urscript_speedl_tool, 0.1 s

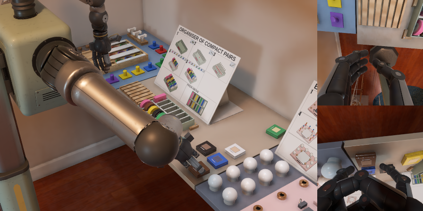R 88 972 1121, 42 84 34, -54 -6 84, 60, tips 0 -47 142, 23 -44 48, 0 31 147, -23 -45 45. L -260 853 1612, 0 100 0, 54 0 -84, 10, tips 0 15 145, 23 -13 147, 0 -13 147, -23 -13 146. Base. Camera 1020, -2 55 84, 100 3 0

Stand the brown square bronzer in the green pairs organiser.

speedl(in_tool([0.038, -0.007, 0.055, 0.00, 0.00, 0.00]), a=5) # right
rq_move(132) # right
set_thumb([0.000, 0.000, 0.000]) # right
set_index([0.000, 0.000, 0.000]) # right
set_middle([0.000, 0.000, 0.000]) # right
set_ring([0.000, 0.000, 0.000]) # right
speedl(in_tool([0.000, 0.000, 0.000, 0.00, 0.00, 0.00]), a=5) # left
rq_move(235) # left
set_thumb([0.000, 0.000, 0.000]) # left
set_index([0.000, 0.000, 0.000]) # left
set_middle([0.000, 0.000, 0.000]) # left
set_ring([0.000, 0.000, 0.000]) # left
set_base([0.000, 0.000, 0.00])
